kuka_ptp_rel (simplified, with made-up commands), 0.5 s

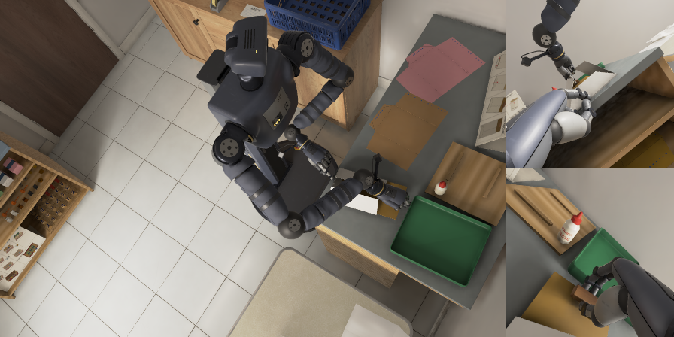R joints 63 20 -92 88 21 -62 76, 594 -7 847, 13 1 -99, 98 17 13, 15, tips 15 32 124, 24 62 125, 6 61 126, -10 43 56, -22 42 50. L joints 21 24 -111 109 -60 -91 101, 275 -8 775, 56 -13 -82, -80 19 -57, 0, tips 32 -78 95, 29 -110 121, 6 -40 64, -10 -37 59, -22 -37 55. Torso joints 741. Base. Camera 717 -478 2454, -40 18 -90, 81 53 -25

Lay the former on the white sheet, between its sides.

R: PTP_REL {A1 -1.01, A2 0.28, A3 -0.14, A4 -0.56, A5 2.86, A6 0.76, A7 -1.74}
R: GRIP(0.5)
